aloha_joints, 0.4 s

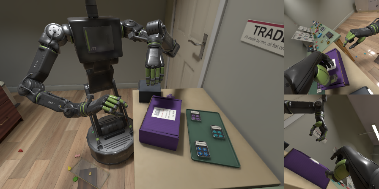R joints 33 37 -51 90 8 22 42, 557 -48 103, 56 73 -39, 24 30 92, 25, tips 15 19 124, 15 74 125, 7 44 74, -10 40 66, -21 39 60. L joints 68 34 -49 106 61 -88 25, 518 103 186, 0 0 -100, -85 53 0, 30, tips 15 -25 124, 21 -70 125, 4 -69 126, -12 -69 121, -28 -72 109. Torso joints 435. Base. Camera 981 -183 481, -73 39 -56, 47 88 0
[1.190, 0.594, -0.854, 1.842, 1.058, -1.536, 0.442, 0.31, 0.015, -0.025, 0.124, 0.021, -0.070, 0.125, 0.004, -0.069, 0.126, -0.012, -0.069, 0.121, -0.028, -0.072, 0.109, 0.578, 0.653, -0.882, 1.571, 0.134, 0.387, 0.739, 0.26, 0.015, 0.019, 0.124, 0.015, 0.074, 0.125, 0.007, 0.044, 0.074, -0.010, 0.040, 0.066, -0.021, 0.039, 0.060, 0.435, 0.000, 0.000, 0.000]

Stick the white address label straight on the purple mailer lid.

done
